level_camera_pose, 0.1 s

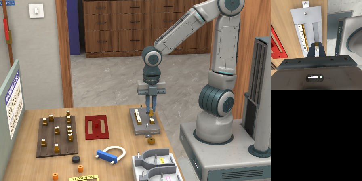R 62 665 1391, 0 100 0, 99 0 13, 12. Base. Camera 737, 0 39 92, 100 0 0
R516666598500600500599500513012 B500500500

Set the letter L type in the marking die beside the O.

R516669598500600500599500513000
